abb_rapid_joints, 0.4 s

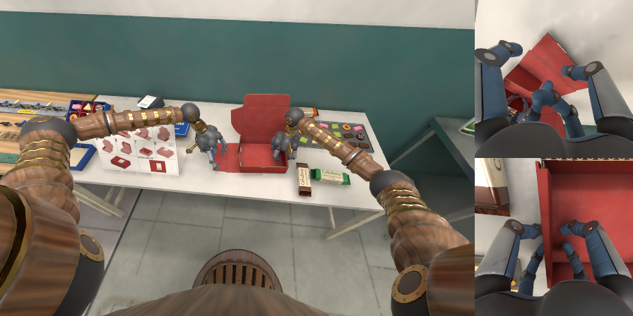R joints 41 55 -87 86 54 -90 -5, 713 -189 871, 1 0 -100, 66 75 1, 45, tips 0 -31 179, 31 0 179, 7 33 179, -32 0 179. L joints 50 77 -109 101 85 -58 -36, 657 153 926, 2 -34 -94, -7 94 -34, 29, tips 0 33 180, 89 0 179, 0 -15 179, 26 0 114. Torso joints 449. Base. Head 5 55. Camera 106 7 1682, 57 5 -82, 9 -100 0
T_ROB_R: MoveAbsJ [40.9,55.3,-86.6,86.2,54.5,-90.1,-4.9], vmax, fine, tool0;
T_ROB_R: g_MoveTo 45.0;
T_ROB_R: Set_thumb [0.0,-31.5,178.6];
T_ROB_R: Set_index [30.9,0.2,178.6];
T_ROB_R: Set_middle [6.8,33.1,178.8];
T_ROB_R: Set_ring [-32.2,0.0,179.0];
T_ROB_L: MoveAbsJ [50.0,77.2,-108.6,100.6,85.1,-58.1,-35.9], vmax, fine, tool0;
T_ROB_L: g_MoveTo 28.6;
T_ROB_L: Set_thumb [0.0,33.2,179.7];
T_ROB_L: Set_index [89.2,0.2,179.4];
T_ROB_L: Set_middle [0.1,-15.0,179.2];
T_ROB_L: Set_ring [25.9,0.0,113.5];
Set_torso [448.7];
Set_base [0.0,0.0,0.0];
Set_head [4.9,55.0];

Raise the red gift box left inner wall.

T_ROB_R: MoveAbsJ [40.2,55.0,-87.7,84.8,53.4,-90.0,-4.7], vmax, fine, tool0;
T_ROB_R: g_MoveTo 47.2;
T_ROB_R: Set_thumb [0.0,-30.8,178.5];
T_ROB_R: Set_index [47.5,-2.9,184.6];
T_ROB_R: Set_middle [-2.0,35.8,181.8];
T_ROB_R: Set_ring [-30.2,0.8,178.9];
T_ROB_L: MoveAbsJ [51.5,76.0,-109.3,99.5,85.1,-57.6,-38.4], vmax, fine, tool0;
T_ROB_L: g_MoveTo 28.1;
T_ROB_L: Set_thumb [0.0,32.8,179.5];
T_ROB_L: Set_index [89.5,0.2,179.4];
T_ROB_L: Set_middle [0.1,-14.9,179.2];
Set_base [-0.1,0.3,0.0];
Set_head [4.9,55.1];
